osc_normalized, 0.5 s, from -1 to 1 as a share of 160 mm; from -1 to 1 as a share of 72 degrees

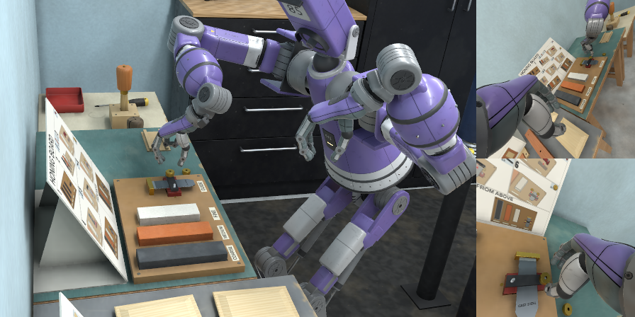R 487 -130 87, 0 0 -100, 69 -72 0, 38, tips 15 21 124, 24 73 125, 6 74 125, -10 40 66. L 421 382 341, 0 0 -100, -65 76 0, 30, tips 15 -24 124, 21 -69 126, 4 -69 125, -12 -70 122. Base. Camera 1142 1139 834, -51 -73 -45, -85 53 9

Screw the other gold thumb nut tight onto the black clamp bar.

[-0.055, -0.035, 0.070, -0.002, -0.001, 0.289, 0.22, 0.000, 0.000, 0.000, 0.000, 0.000, 0.000, 0.000, 0.000, 0.000, 0.000, 0.000, 0.000, 0.000, 0.000, 0.000, 0.000, 0.000, 0.000, 0.37, 0.000, 0.000, 0.000, 0.000, 0.000, 0.000, 0.000, 0.000, 0.000, 0.000, 0.000, 0.000, 0.000, 0.000, 0.000]
